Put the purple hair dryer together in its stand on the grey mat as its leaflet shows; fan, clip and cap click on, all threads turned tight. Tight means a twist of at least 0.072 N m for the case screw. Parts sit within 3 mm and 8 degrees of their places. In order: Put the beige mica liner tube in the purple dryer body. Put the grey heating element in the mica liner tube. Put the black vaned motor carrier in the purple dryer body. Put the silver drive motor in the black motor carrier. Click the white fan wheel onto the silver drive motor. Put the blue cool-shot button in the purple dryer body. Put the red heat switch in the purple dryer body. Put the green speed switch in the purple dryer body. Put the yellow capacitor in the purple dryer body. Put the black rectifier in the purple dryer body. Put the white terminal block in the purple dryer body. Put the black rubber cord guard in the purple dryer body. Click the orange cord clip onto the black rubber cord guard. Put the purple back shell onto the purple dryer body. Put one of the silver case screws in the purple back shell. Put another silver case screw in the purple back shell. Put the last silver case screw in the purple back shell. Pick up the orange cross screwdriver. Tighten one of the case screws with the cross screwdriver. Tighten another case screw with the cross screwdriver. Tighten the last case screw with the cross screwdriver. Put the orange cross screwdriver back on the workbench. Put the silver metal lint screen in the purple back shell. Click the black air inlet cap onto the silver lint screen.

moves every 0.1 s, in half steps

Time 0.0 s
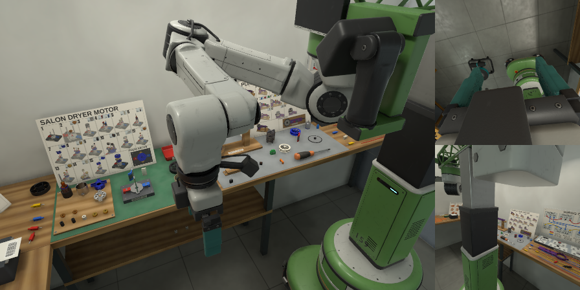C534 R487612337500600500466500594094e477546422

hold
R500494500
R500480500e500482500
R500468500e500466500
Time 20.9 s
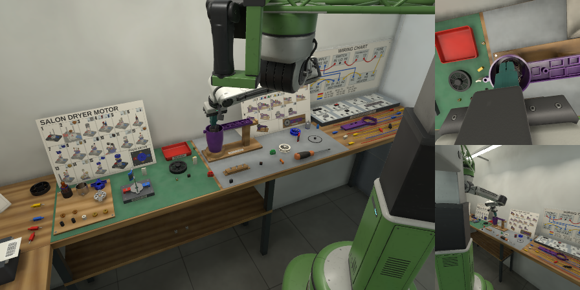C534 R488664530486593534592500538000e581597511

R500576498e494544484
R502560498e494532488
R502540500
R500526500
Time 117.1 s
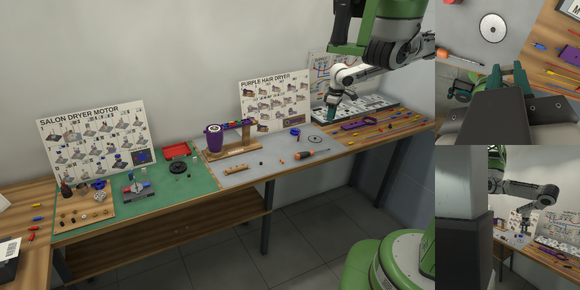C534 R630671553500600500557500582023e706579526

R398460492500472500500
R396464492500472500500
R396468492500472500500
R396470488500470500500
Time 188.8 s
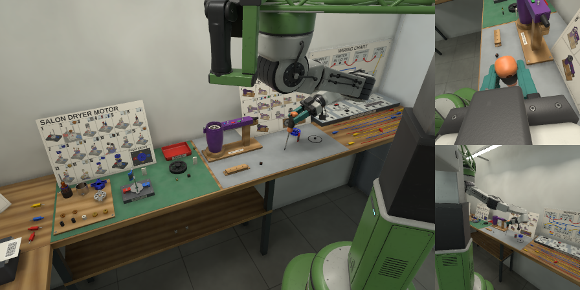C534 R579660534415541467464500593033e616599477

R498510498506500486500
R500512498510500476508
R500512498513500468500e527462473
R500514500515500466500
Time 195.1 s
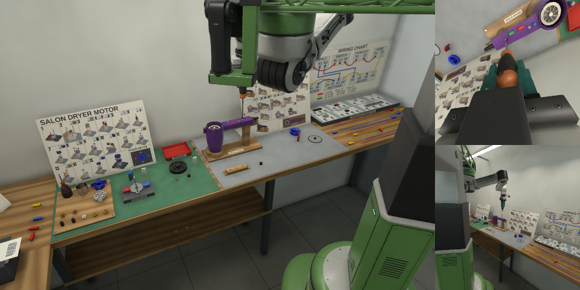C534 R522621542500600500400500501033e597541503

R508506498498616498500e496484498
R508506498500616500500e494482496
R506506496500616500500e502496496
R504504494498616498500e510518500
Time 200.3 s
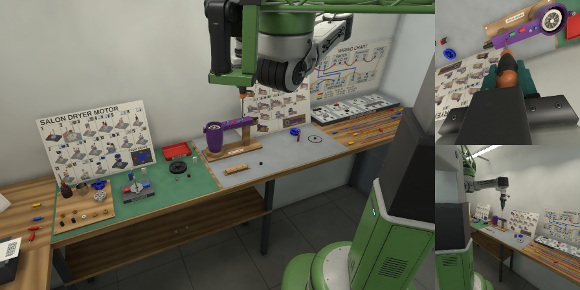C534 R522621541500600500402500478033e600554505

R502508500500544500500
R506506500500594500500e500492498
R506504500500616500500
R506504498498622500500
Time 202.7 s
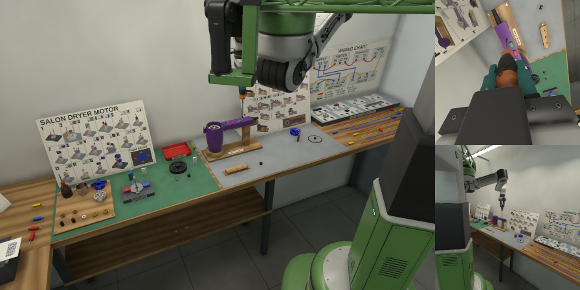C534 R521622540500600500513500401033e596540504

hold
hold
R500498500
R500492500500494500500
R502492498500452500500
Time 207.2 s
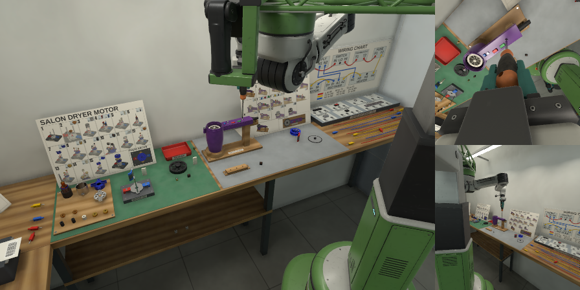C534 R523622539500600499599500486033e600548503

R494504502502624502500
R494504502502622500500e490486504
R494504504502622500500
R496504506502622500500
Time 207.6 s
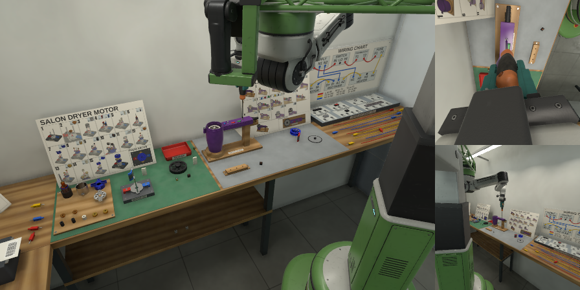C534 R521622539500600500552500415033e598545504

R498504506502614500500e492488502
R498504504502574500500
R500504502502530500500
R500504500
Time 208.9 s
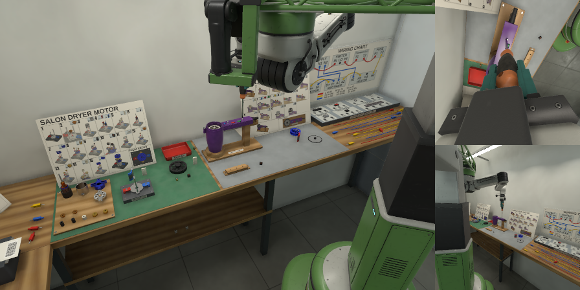C534 R522621539500600500584500446033e599546503

R506498498500380500500e506512498
R506500500500380500500
R506500500500380500500
R506500502500378500500e502514500
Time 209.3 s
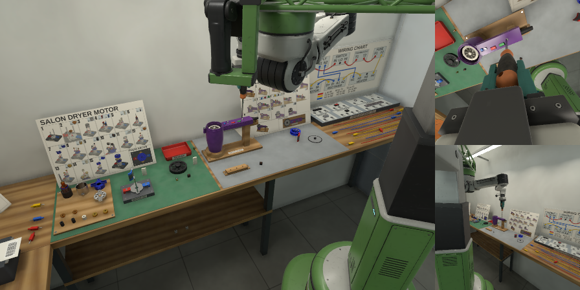C534 R523621539499600500595501530033e601550503

R504498504500378498500
R504500506500380498500e500508502
R502500506500380500500
R502500506500380500500
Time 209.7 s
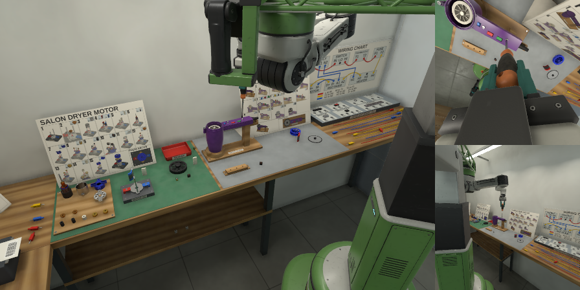C534 R524621540500600500538500593033e601552503

R500498506500380500500e502514502
R498500504500378500500e500506502
R498498504500378500500
R498500504500380500500e498512504
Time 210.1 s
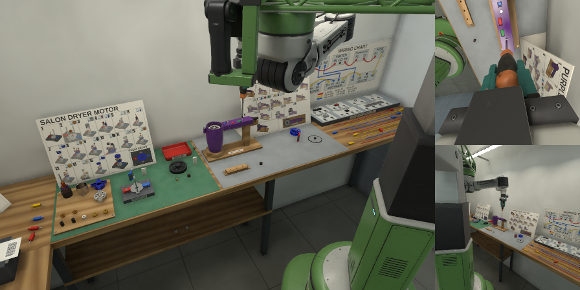C534 R524621541500600500453501588033e601555504

R496500504500380500500
R494500504500380500500e498510504
R494498502500380500500
R494498500500380500500e496506504
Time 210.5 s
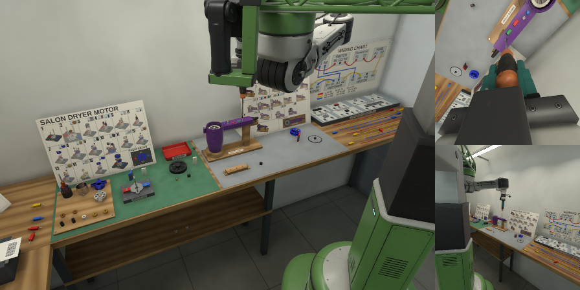C534 R523621542501600500402501520033e600557505

R494500500500386500500
R496504500500428502500
R498508500500480502500
R502506500500544500500e502496498
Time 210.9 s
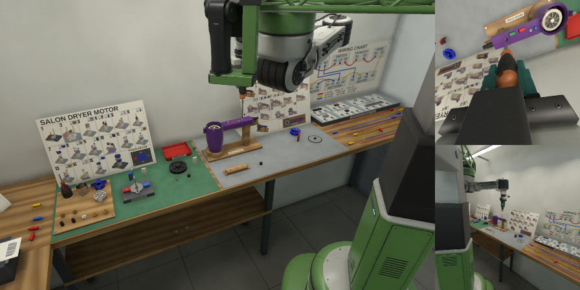C534 R522622542500600500402500483033e600559505

R504506500500592500500
R506504498500616500500
R506504498500622500500e508494494
R506504496500622500500
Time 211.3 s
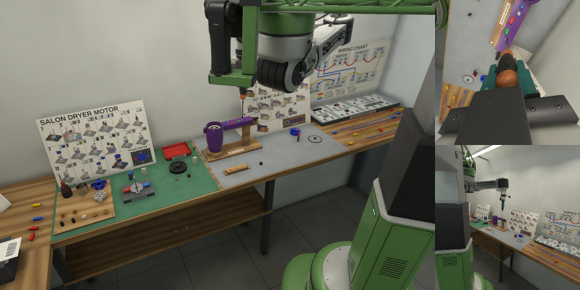C534 R523622542501600500420501560033e600558505

R506504496500622502500e504488494
R504504494500622502500
R502504494500624502500
R500504494500622502500e500494498
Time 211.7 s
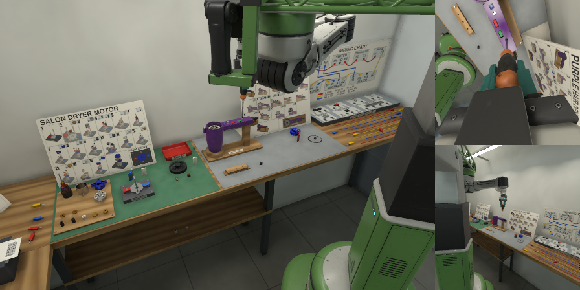C534 R524622541501600500496500600033e601555504

R498504494500622502500
R498504494500622502500
R496504494500622502500e500492498
R496504494502622502500
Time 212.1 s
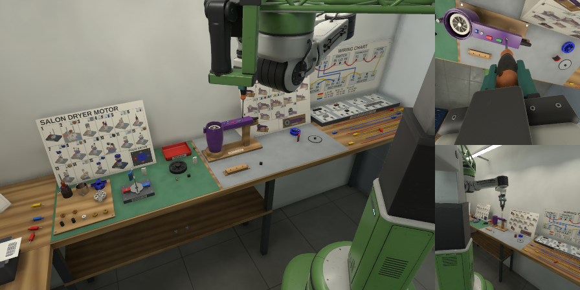C534 R524622539501600499574500567033e601553503

R494504494502622502500
R494504498502622502500e498492500
R492504500500624502500
R492504500502624502500e494490502
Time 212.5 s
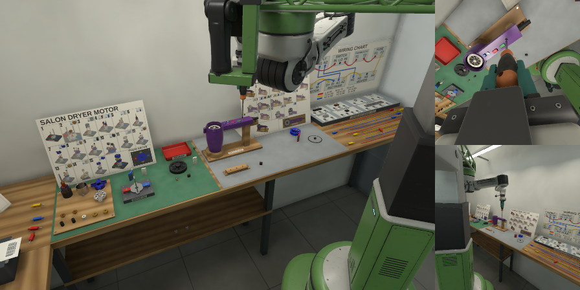C534 R523622539500600499599499485033e600551504

R494504500502622502500e496490500
R494504502502622502500
R494504504502622500500
R496504506502622500500e494488502
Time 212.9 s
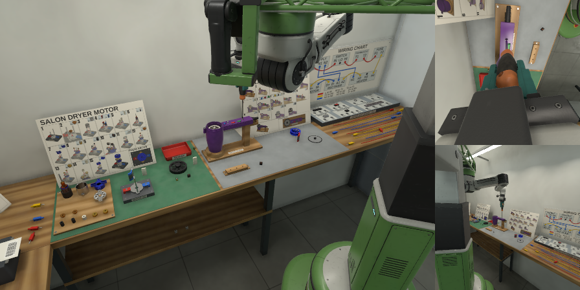C534 R521622539500600500552500415033e599549504

R498504506502614502500
R500504504502574500500
R498504502502530500500
R500504500
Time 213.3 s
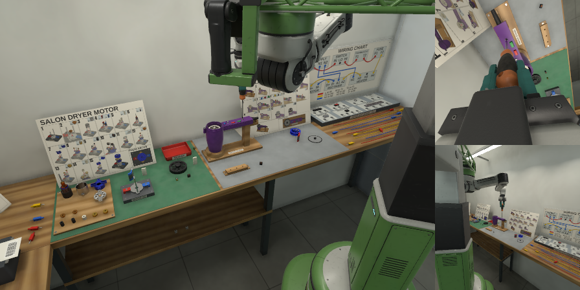C534 R521622540500600500511500401033e598547505

hold
hold
R500498502
R500492500500492500500
R502492498500452500500e500494498
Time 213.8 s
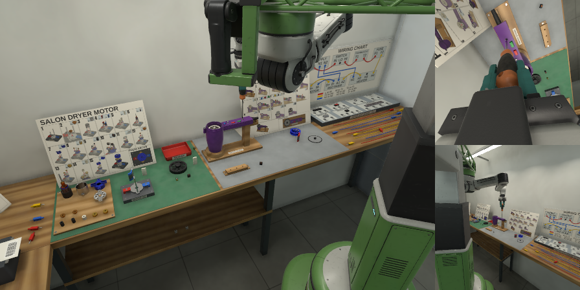C534 R521622540500600500513500401033e598547504

R502494496500408500500
R504498496500384500500
R506500496500380500500e506516498
R506500498500380500500
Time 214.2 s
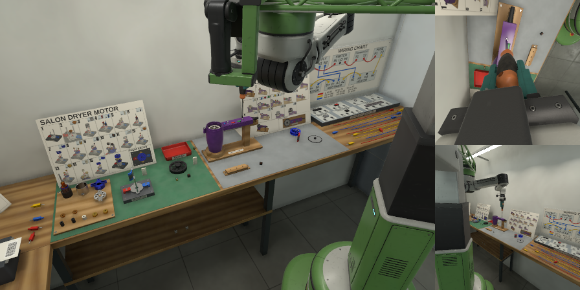C534 R522621539500600500578500437033e600549504

R506498498500380500500e506514498
R506498500500380500500
R506500500500380500500e504508498
R506500502500380500500
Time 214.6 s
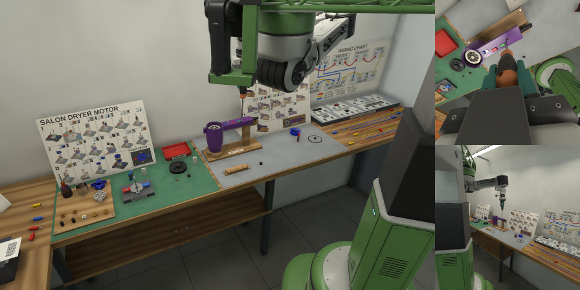C534 R523621539499600500598501519033e601552503

R506500504500378498500
R504500504500378500500e504514500
R502500506500380500500
R502498506500380500500e498504502
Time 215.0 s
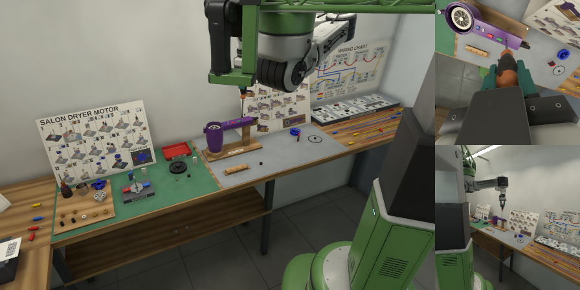C534 R524621540500600500548501588033e602555503

R500498506500380500500
R498498506500378500500
R498500504502378500500e500510502
R496500504502380500500
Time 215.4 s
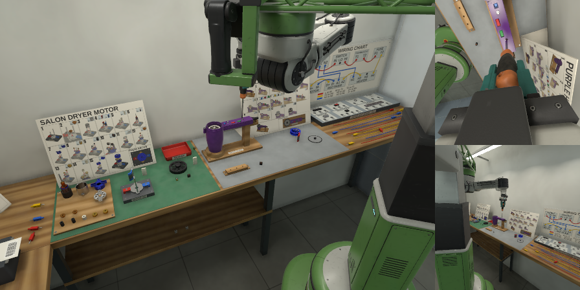C534 R524621541500600500462500593033e601557504

R496500504500380500500
R494500504500380500500e494510506
R494500502500380500500
R496498500500380500500e498504502
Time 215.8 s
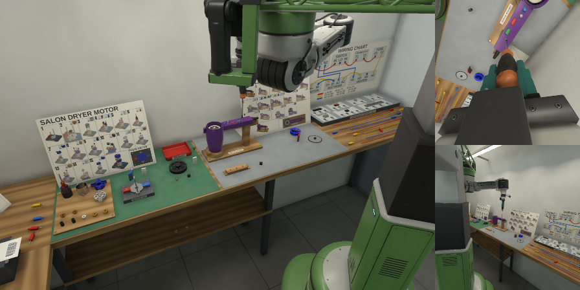C534 R523621542500600500405500531033e600559505

R494500498500386500500
R496502498500428500500
R498508500500480500500
R502508500500544500500e500498500
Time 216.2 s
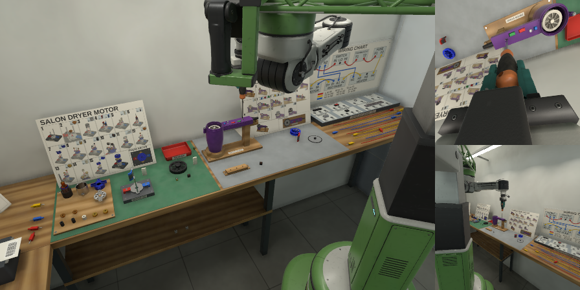C534 R522622542500600500402500479033e600561505

R506504500500592500500e502494498
R506504500500616502500
R506504498500622502500e506496494
R504504496500622500500
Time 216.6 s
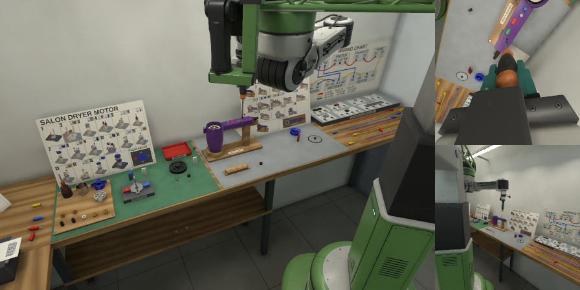C534 R523622542501600500414500552033e601559505

R504504496500622502500e502492496
R504504496500622502500
R502504494500622502500
R500504494500620502500e504498496
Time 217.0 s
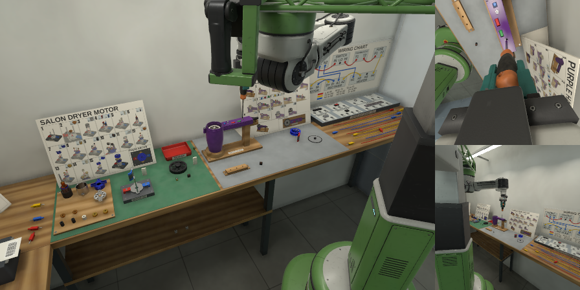C534 R524622541501600500485500599033e601558504

R500504494500620502500
R498504494500622502500e504494496
R496504494502622502500
R494504494502622502500e500492498
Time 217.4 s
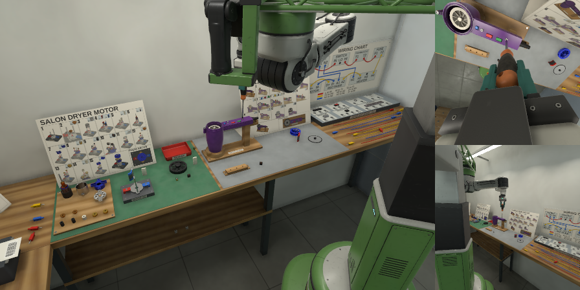C534 R524622539501600499567500575033e601556503

R494504496502622502500
R494504498500622502500
R494504500502622502500e496496502
R494504500502622502500
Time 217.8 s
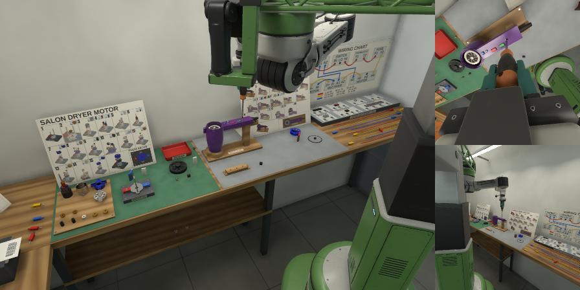C534 R523622539500600499600500496033e601554504

R494504502502620500500e496488502
R494504504502620500500
R494504504502622500500e496490502
R496504504502622500500
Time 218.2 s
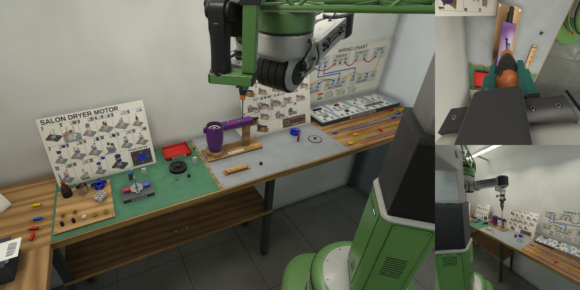C534 R521622539500600500561500421033e599552505

R498504506502614500500e494488502
R498504504500574500500
hold
R500504500502506500500
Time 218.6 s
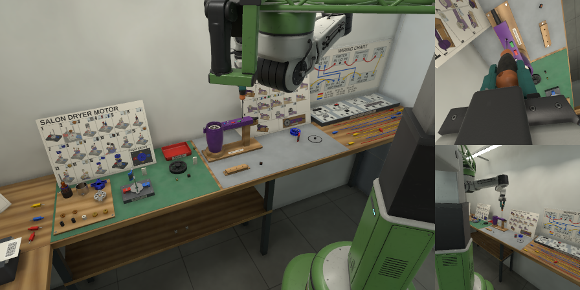C534 R521622540500600500511500401033e598550505

hold
hold
R500498500
R500492500500492500500
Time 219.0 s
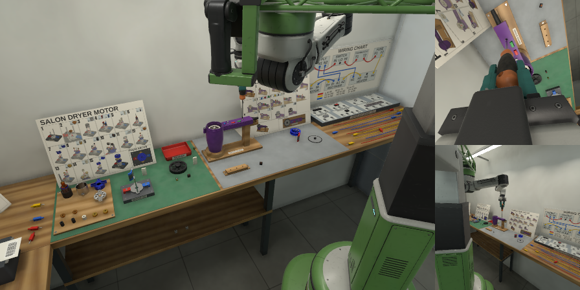C534 R521622540500600500511500401033e599550505

R502492498500454500500
R502496496500412500500
R504498496500392500500e508508496
R504498496500390500500
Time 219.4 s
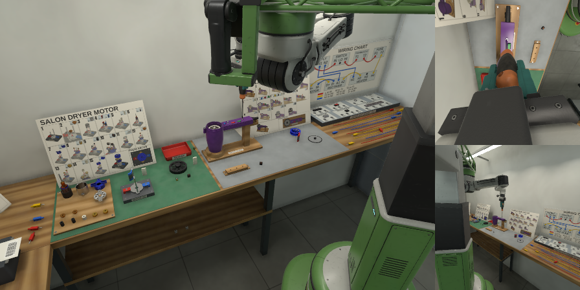C534 R522621539500600500567500426033e600552504

R506498496500388500500
R506500498500388500500e504512498
R506500500500388500500
R506500500500388500500e504510498
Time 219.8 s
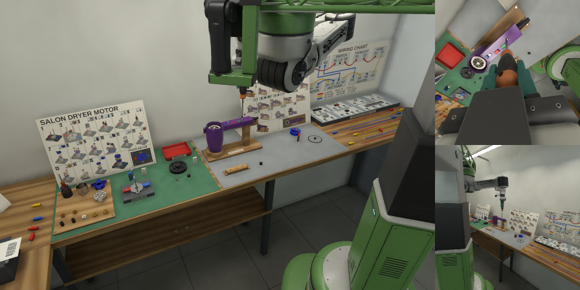C534 R523621539500600500600500498033e601554504

R506500502500388500500
R504498502500388500500e504506498
R504498504500388500500
R504498506500388500500
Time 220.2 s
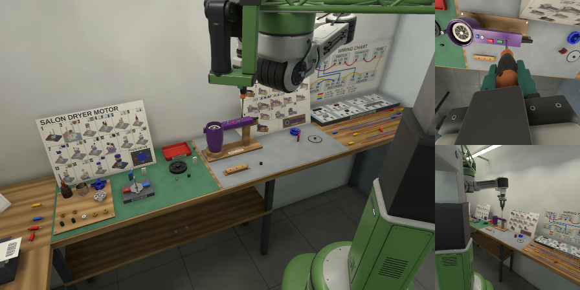C534 R524621539500600500570501571033e602556503

R502500506500388500500e498506502
R502500506500388500500
R500500504502388500500
R500500504502396500500e498504502
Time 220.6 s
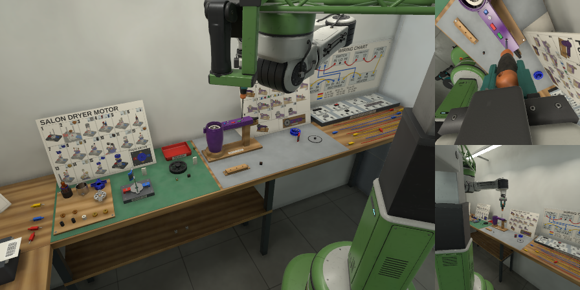C534 R524621541500600500497500600033e602559503

R498504502500434500500
R500508502500482500500
R500508498500544500500
R500506494502592502500
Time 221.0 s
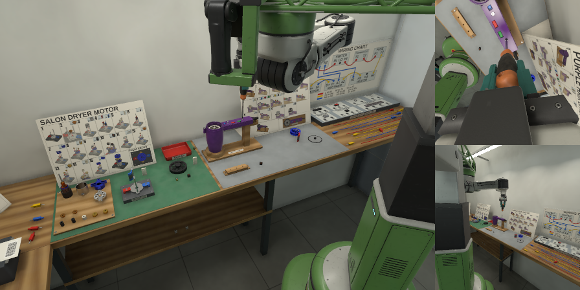C534 R524622541501600500500500600033e601559504

R498504494502614502500e504496496
R498504494500618502500
R496504496500620502500
R496504494502620502500e500494498
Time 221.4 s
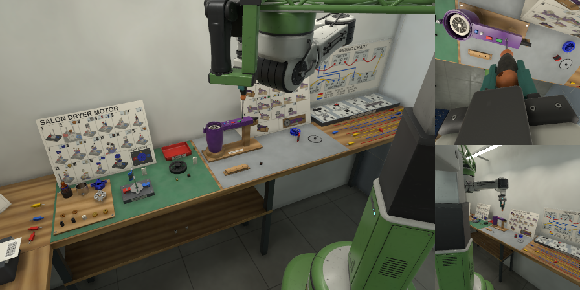C534 R524622539501600499575500566033e602558504

R494504496502620502500
R494504498502620502500
R494504500502620502500e496498502
R494504500502620502500
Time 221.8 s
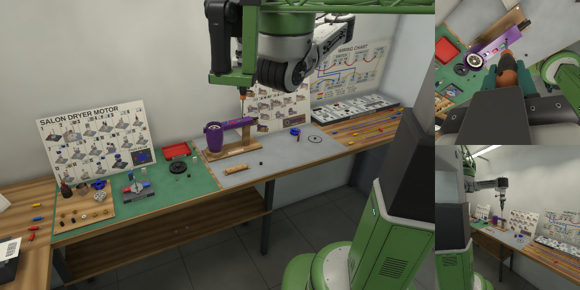C534 R523622539500600499599500487033e601556504

R494504502502622502500e496494502
R494504502502614500500
R496504502502574500500
hold
